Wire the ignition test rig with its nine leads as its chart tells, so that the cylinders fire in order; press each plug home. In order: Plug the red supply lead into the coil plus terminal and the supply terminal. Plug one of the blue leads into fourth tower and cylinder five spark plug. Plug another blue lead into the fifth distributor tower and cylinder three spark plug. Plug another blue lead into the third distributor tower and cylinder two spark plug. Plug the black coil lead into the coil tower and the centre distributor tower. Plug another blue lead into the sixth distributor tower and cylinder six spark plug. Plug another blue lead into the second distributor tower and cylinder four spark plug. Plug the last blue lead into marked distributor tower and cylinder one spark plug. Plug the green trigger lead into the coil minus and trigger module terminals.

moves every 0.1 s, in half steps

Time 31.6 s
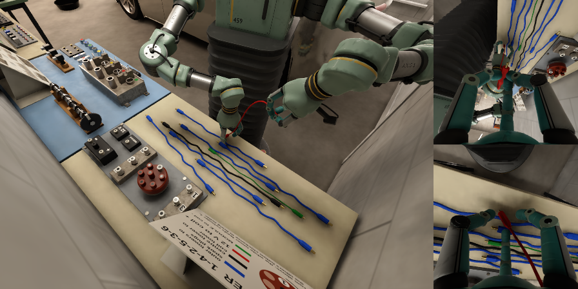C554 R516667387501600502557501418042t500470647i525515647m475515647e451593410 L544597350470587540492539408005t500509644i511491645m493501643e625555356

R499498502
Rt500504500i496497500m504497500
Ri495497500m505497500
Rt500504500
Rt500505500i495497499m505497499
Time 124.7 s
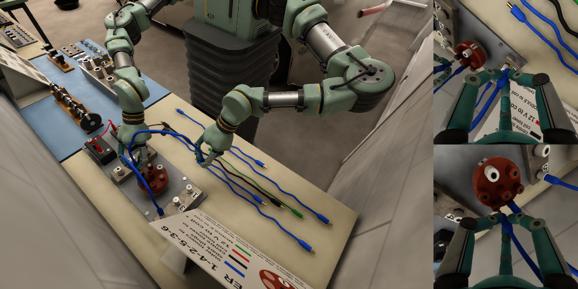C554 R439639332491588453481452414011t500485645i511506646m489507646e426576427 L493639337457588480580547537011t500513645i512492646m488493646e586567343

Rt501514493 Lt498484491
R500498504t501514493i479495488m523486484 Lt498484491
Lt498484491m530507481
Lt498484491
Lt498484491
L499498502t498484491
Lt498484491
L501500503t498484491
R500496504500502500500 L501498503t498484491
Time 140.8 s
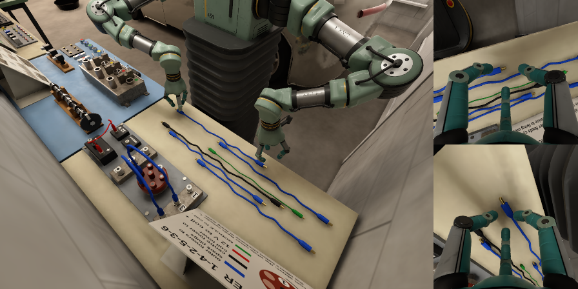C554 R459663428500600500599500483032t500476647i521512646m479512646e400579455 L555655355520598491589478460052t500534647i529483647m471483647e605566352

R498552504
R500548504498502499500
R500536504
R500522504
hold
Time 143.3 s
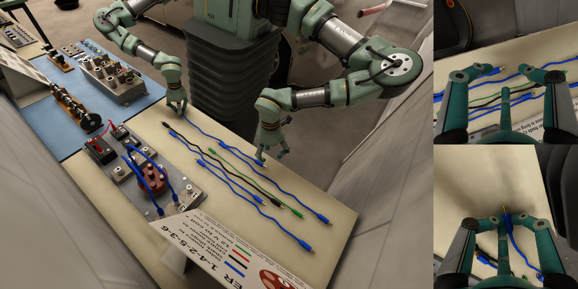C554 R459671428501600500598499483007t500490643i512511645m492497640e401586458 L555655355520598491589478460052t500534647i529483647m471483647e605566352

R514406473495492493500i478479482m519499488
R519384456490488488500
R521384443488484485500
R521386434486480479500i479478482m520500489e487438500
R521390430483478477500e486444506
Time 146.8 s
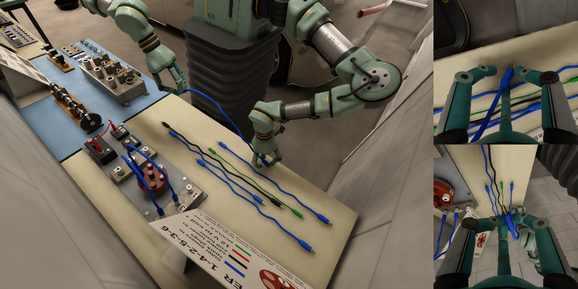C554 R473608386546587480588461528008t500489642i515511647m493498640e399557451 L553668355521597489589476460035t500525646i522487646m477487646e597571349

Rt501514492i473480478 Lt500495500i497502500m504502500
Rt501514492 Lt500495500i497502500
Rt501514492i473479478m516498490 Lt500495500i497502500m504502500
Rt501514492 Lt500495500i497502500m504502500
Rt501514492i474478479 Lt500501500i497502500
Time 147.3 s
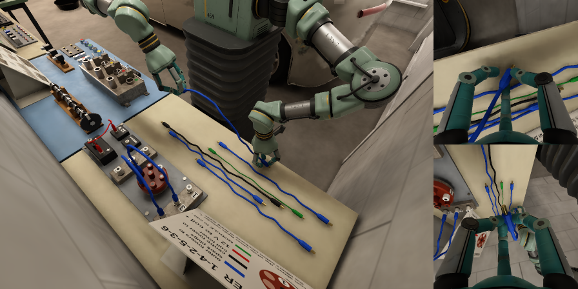C554 R473608386546587480588461528008t500489642i514511646m493497640e399557451 L553668354521597489589476460023t500518647i518490646m482490646e597571349

Rt501514492i475478479 Lt500502500i497502500m504502500
Rt501514492m516499491 Li496502500m504502500
Rt501514492 L501498503m504502500
Rt501513492m517500491 Li496502500m504502500
Rt501513492 Li496502500m504503500
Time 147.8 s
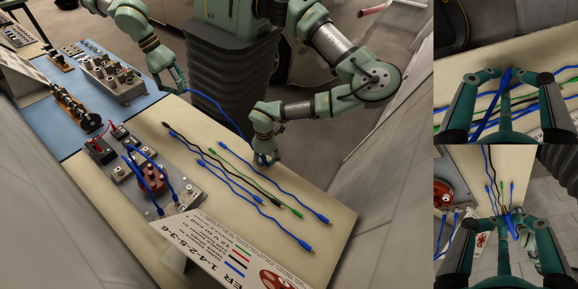C554 R473608386546587480588461528008t500489642i514511646m493498640e399557451 L553668354521597489589476460018t500520647i513492646m487492647e597571349

Rt501513492 Lm502501500
Rt501513492 Li496502500m499500500
Rt501513492m517501490 Li496502500
Rt501513492 Lt500497499i497502498m505504497
Rt501513493i476478480 Lt500487495i487508491m518510490
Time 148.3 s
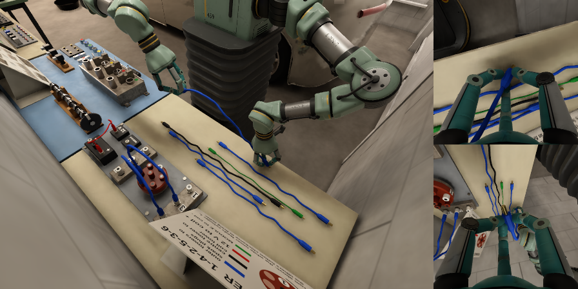C554 R473608386546587480588461528008t500490642i515511646m493498640e399557451 L553668355521597489589476460015t500520647i510494646m488493646e597571349

Rt501513493m517501491 Lt500480490i479513484m526514483
Rt501513493 Lt500483491i481510487m521512486
Rt501513493m517502491 Lm519512488
Rt501513492 Lt500484492m518512488
Rt501513492
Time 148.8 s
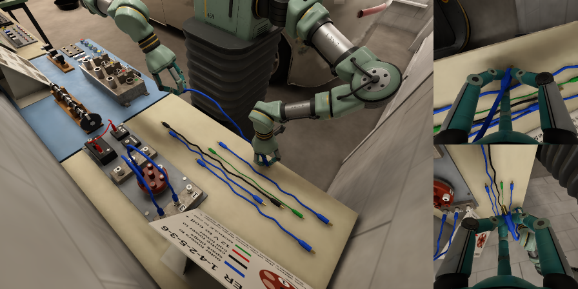C554 R473608386546587480588461528008t500490642i515511646m493498640e399557451 L553668354521597489589476460011t500518646i509495645m491494646e598571349

Rt501513493
Rt501513493
Rt501513493m518503491
R496512500498502499500t501513493 L495484497t500482490i479511485m521514484
R485550490500510500500t501512493 L481452481500504500500t500479489i477513483m523516482
R474590482500516500500t501512493 L463418463500508500500t500484492i481510488m518513487
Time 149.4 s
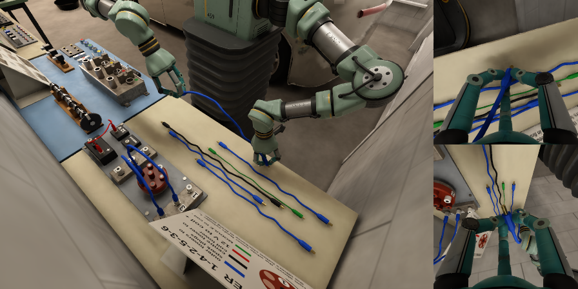C554 R471612385545587478588461526008t500490643i515511646m493498640e399559451 L551664353521597489588476459010t500518646i509495645m491494645e598570349

R466616478501520498500t501512493m518503491 L448400448500512500500i482509488
R465624477500522500500t501512493 L441398440500516500500t500483491i481510487m519513486
R464626479500522500500t501512493m518504491 L437402435503520499500t500480489i478512484m522515483
R466624478500522500500t501512493 L434406432503522499500m521515484e457456478
R466624478500522500500t501512493 L433408429503524499500t500484492i482509488m517513488
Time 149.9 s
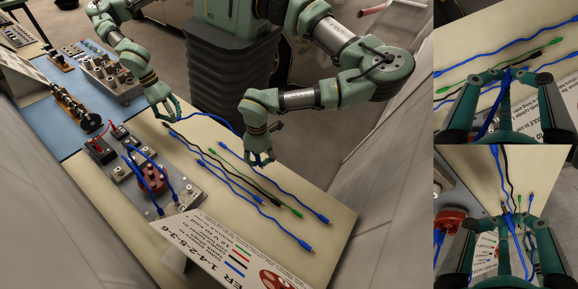C554 R464638379542587473591460512008t500490643i515511646m493498640e400577454 L539644339519597488582477448010t500518646i509495645m491494645e594562346

R467622476500520500500t501512493 L433408429501524498500
R468616479499520502500t501512493m518505491 L433408429502524501500
R474606482499518502500t501512493 L432408431502524501500
R478592486499514502500t501512493 L432408431502524501500
R484576492499510502500t501512493 L441418440501520498500
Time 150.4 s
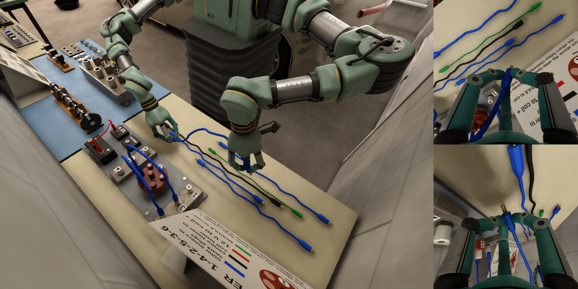C554 R458662374538587468592460500008t500490642i515511646m493499640e406593455 L525626323516598486572479434010t500518646i509495645m490494645e584553342

R490562497t501512493 L461444462500514500500
R496544500500504500500t501507496i483487490m510500495 L482472484
R499526502t500501500i497497499m502500500
Rt500499500i501500500m499501500
Rt500498500i502501500m498502500
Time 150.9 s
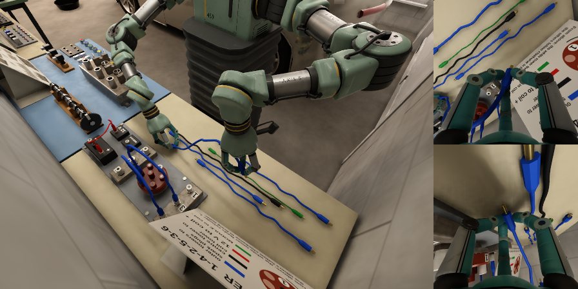C554 R457670374537587467592460498012t500488643i517513648m492499641e409599456 L521621319516598485569478431011t500518646i509495645m490494645e580551341

Rt500497500i502501499m497502500
Rm498502500
Rt500498500i501500499
Ri501500500
R501496503
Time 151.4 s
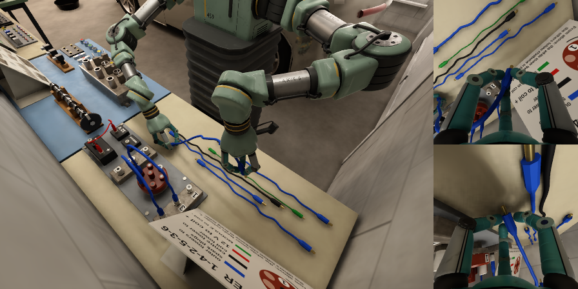C554 R457670374537587467592460498016t500485643i519513646m489501641e409599456 L521621320516598485569478431011t500518646i509495645m490494646e580551341

Rt500498501i500499500m496504502
R498490504t500489502i505502500m489510504
R493474510501502503500t500488503i506502500m488511505
R488462514504506505500t500490502i505501500m490509503
R490456515508510506500t500490501i507503500m490508502
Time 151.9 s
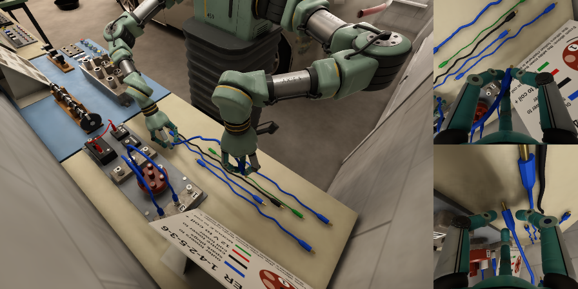C554 R456666375535588468592461496038t500473646i524515647m477512646e407596456 L521621320516598485569478431011t500518646i509495645m490494646e580551341

R495462513512514511500 Lt500483491i483509489m517514488
R501470512519520515500i504502500
R504478509522526518500
R508484506525530522500
R506486505526532523500m499501500
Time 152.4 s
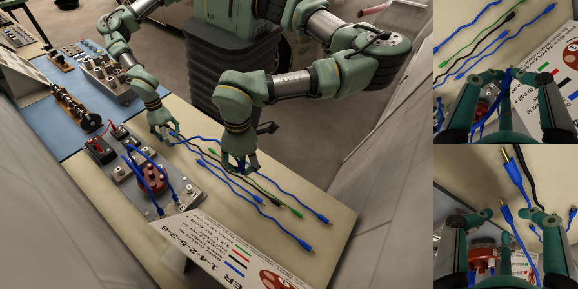C554 R455661377520595476594475475050t500467646i529517647m472516646e407588450 L521621319516598485569478431011t500518646i509495645m490494646e580551341

R509486505528534524500
R508486506528534524500
R509486505528534524500
R509488505528534524500
R509488505528534524500
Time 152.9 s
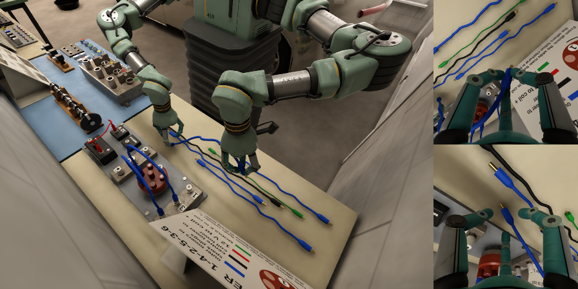C554 R456659378499600494587498450051t500467646i529517647m471517646e416578436 L521621320516598485569478431011t500518646i508495645m490494646e580551341

R509488505526532523500
R506488505526532523500
R506490505523528521500 Li484510489m518514487
R504490505515520515500
R503494504
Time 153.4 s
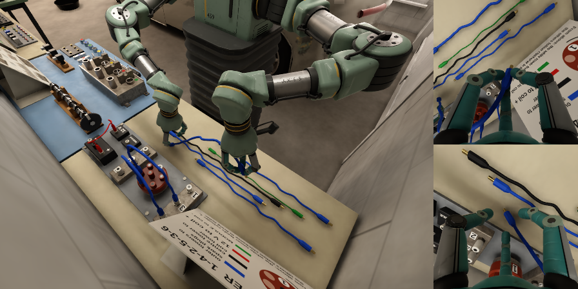C554 R458658378486598512574518435051t500467646i529517647m471517646e428572425 L521621319516598485569478431011t500518646i509495645m490494646e580551341

hold
hold
hold
hold
R497514496502504496500
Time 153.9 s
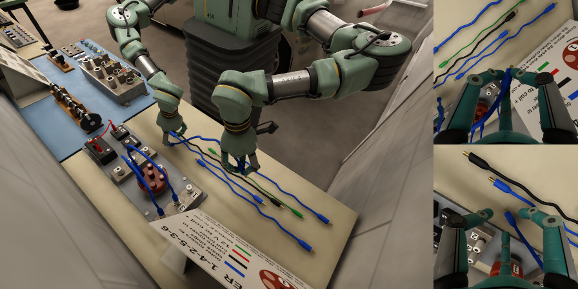C554 R457658378485598512573519435051t500467646i529517647m471517646e429572425 L521621320516598485569478431011t500518646i509495645m490494646e580551341

R494532490503506495500t500503500i497498500m503498500
R496542487503508495500t500505499i493496498m507496498
R500540487t500502500i498498500m502499500
R506534489t500506499i492495498m508495498
R510528489498502499500t500513496i484490493m516491494
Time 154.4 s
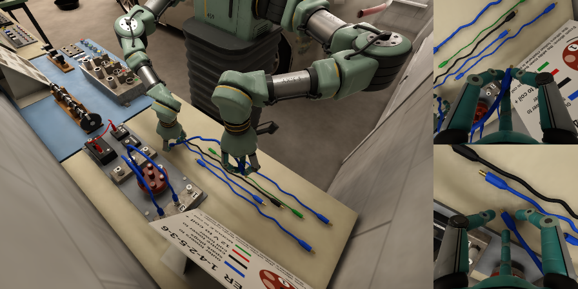C554 R457666375488598514571518432036t500473645i522513645m478513645e432579424 L521621319516598485569478431011t500518646i509495645m490494646e580551341

R509518496t500502500i497498499m503498499
Rt500494502i507504503m493504503
Ri511507504 Li485510490
R501498503
Rt500503501i497499501m503498501
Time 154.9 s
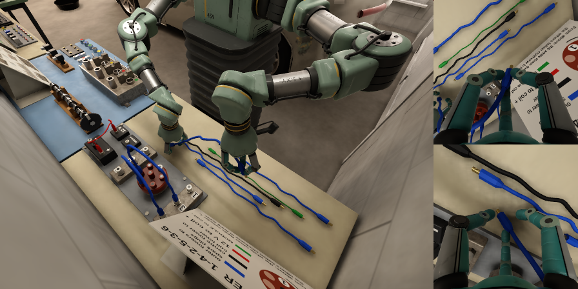C554 R458668374489598514571518432043t500470646i525515646m475515647e434581424 L521621320516598485569478431010t500518646i509495645m490494646e580551341

Rt500505500i496498500
Rt500505500m505497500
Rt500506500i496497500m506497500
Rt500505500i496498500m505497499
Rt500505500i496498500m505497499
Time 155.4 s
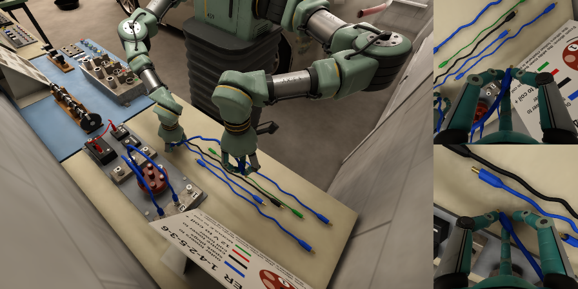C554 R458668374489598514571518432026t500479647i519511647m483510647e434581424 L521621320516598485569478431010t500518646i509495645m490494646e580551341

Rt500505500i496498500m505497500
Rt500505500i496498500
Rt500505500i496497500m504497500
Ri496497500m505497500
Rt500501499i499499499m502499499
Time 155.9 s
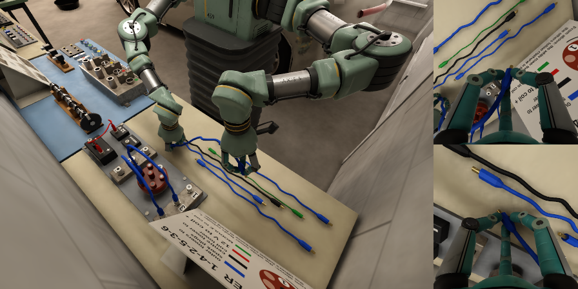C554 R458668374489598514571518432016t500484647i515509647m487508648e434581424 L521621320516598485569478431010t500518646i509495645m490494646e580551341

Rt500510495i488493493m513493492
Rt500519490i477487485m523487484
Rt500525485i471484478m528483477
Rt500523486i472485480m527484479
R503498504500500500500
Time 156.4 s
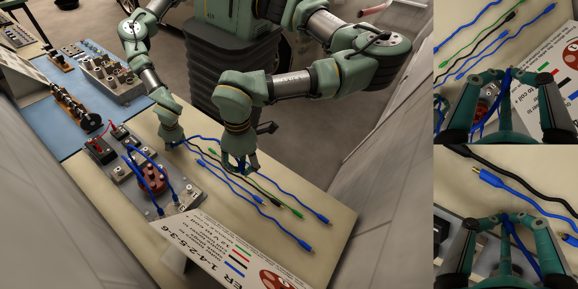C554 R458668374489598514571518432011t500487646i513507645m489506645e435581423 L521621320516598485569478431010t500518646i509495645m490494646e580551341

hold
hold
R495474504494510499500 L486498513501488507500
R493450505488520498500 L472500524502476513500
R488436505482528495500 L461502531503466520500
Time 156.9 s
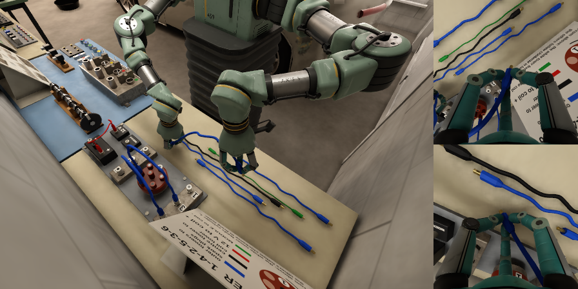C554 R458663374490599511566515427011t500487645i513507645m489506645e432578424 L518621321513598487575482436010t500518646i509495645m490494646e580551341

R489438508480530494500 L457502534502462522500
R489448508480530494500 L457504534502462522500
R490456506480530494500 L457504534504462522500
R490466506482530495500 L457504534504462522500
R490470506482532495500 L457504534504462522500
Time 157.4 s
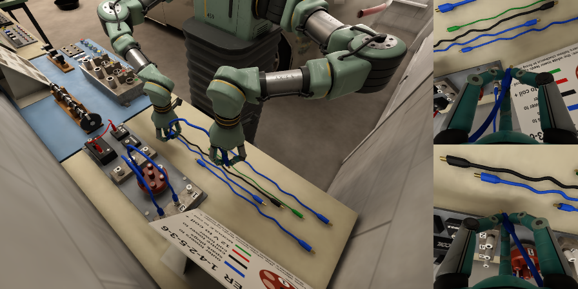C554 R456654375495600498549501413011t500487645i513507645m489506645e421570429 L509623328500600491592496460010t500518646i509495645m490494646e578552340

R492474507481532497500e468476522 L457504534502464522500
R492476507480530496500e472480519 L457504534502464522500
R492478507480530496500 L457502534502464522500
R490478506480530494500 L457502534504462522500
R490478506480530494500 L457504534504462522500t499482490i485509491m517514487
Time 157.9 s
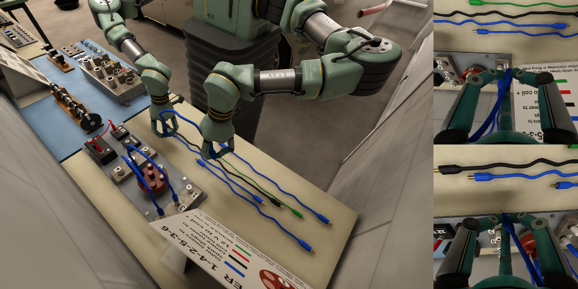C554 R454650375496599485528487405011t500487645i513507645m489506645e415566434 L499624334487599492598512486010t500518646i509495645m490494646e577553340

R490478506482530495500 L459504535504462522500
R492478507481530497500m527486480 L459504535504462522500
R492478507481530497500 L459504535501464523500
R492478507480530496500 L457504534502464522500
R490478506480530496500 L457504534502464522500
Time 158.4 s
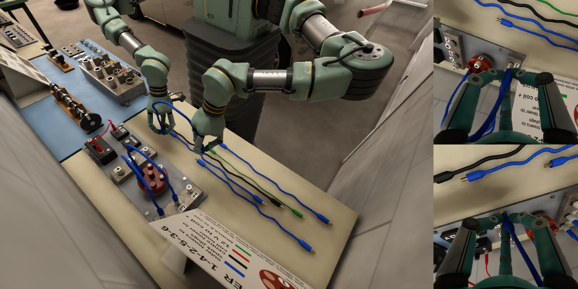C554 R452646376494596473506473404011t500487645i513507645m489506645e410563438 L490626341474596488595527513010t500518646i509495645m490494646e575556340

R492476507480532494500 L453504530502464522500
R492478507480532494500 L451506520503466520500e464510495
R492478507480530494500 L447506502502472517500
R493478505480530496500 L440508480502478513500
R493478505481530497500 L434510458500486509500
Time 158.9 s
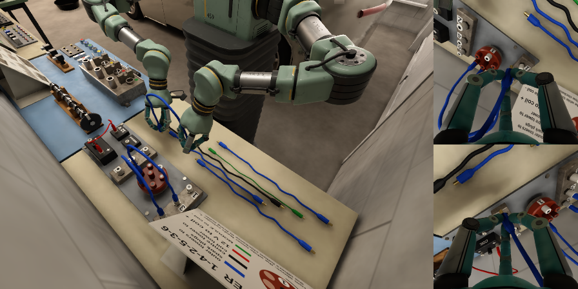C554 R450641376490591461483460410011t500487645i513507645m489506645e406563442 L479628341465592484586538533010t500518646i509495645m490494646e568558338

R493480505481530497500 L426512443
R495484506488520498500 L420516433
Ri472486481 L418520432499498502500t499481489i484511489m518515486
R498494504 L421524440t499479488i481512487m521516484
L424528451t499477486i479513484m523517481
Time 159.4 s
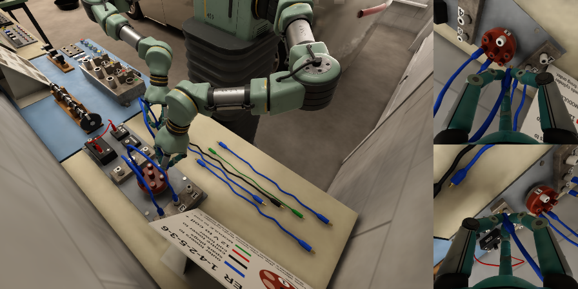C554 R449639376486589456473454415011t500487645i513507645m489506646e405563443 L462632327465592483585539535010t500518645i509495645m491494646e554562338

L434530463t499476485i478514483m524518479
L442530472
L454528480t499476486m524518480
L466524487
L480514494t499481490i484510490m518515487
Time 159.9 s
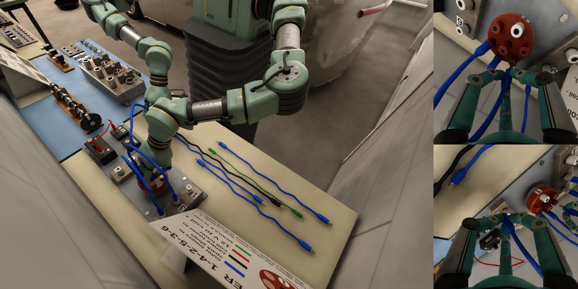C554 R449639376486589456473454415011t500487645i513507645m489506646e405563443 L451639322464592483585539535009t500518645i509495645m491494645e541567340

L492506498t499483491i486509491m516514488
Lt499483491
Lt499482491i486510491
hold
R501498503
